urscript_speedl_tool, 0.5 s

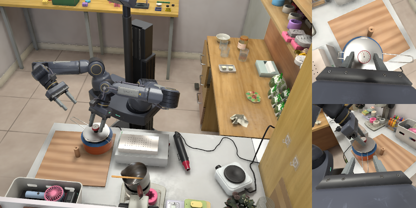R -420 961 1111, 69 56 -46, -55 0 -83, 55. L -277 1029 1018, -28 87 -41, -82 0 57, 58. Base. Camera 1165, 2 65 76, 100 -3 0

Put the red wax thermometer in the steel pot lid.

speedl(in_tool([0.000, 0.000, 0.000, 0.00, 0.00, 0.00]), a=5) # right
rq_move(128) # right
speedl(in_tool([0.009, 0.001, -0.040, 0.00, 0.00, 0.00]), a=5) # left
rq_move(120) # left
set_base([0.000, 0.000, 0.000])
